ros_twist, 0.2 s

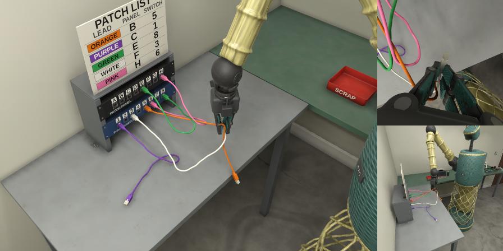R 555 -239 156, 0 -7 -100, -96 -27 1, 13. Base. Camera 496 615 1029, 14 -68 -72, -98 -18 -2

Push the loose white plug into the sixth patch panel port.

twist: {linear: {x: 0.117, y: 0.020, z: 0.169}, angular: {x: 0.01, y: 0.00, z: 0.97}}
gripper: {position: 0.005}
cmd_vel: {linear: {x: 0.000, y: 0.000}, angular: {z: 0.00}}
